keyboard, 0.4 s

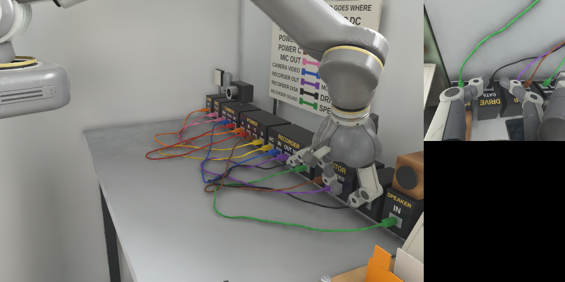R 259 336 642, 17 94 29, -49 -17 85, 21, tips 0 -23 176, 30 125 157, 0 21 178, -30 124 158. Base. Camera 1267, 0 34 94, 100 0 0

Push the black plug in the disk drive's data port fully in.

> d4 f7 w2
